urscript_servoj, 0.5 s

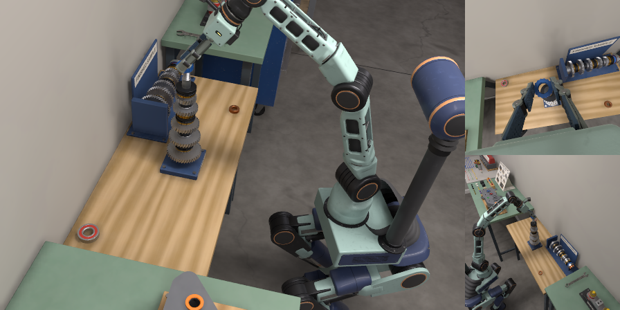R joints -15 14 -45 48 16 86 -6, 562 -145 394, 56 -16 -81, -27 -96 0, 41. Torso joints 13. Base. Camera 639 1014 1136, -15 -72 -68, -99 12 9
servoj([-0.2616, 0.2414, -0.7870, 0.8459, 0.2762, 1.4923, -0.1123])
rq_move(180)
set_torso([0.013])
set_base([0.000, 0.000, 0.0000])

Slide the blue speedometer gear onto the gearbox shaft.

servoj([-0.2752, 0.2161, -0.7911, 0.8841, 0.2539, 1.4737, -0.1152])
rq_move(192)
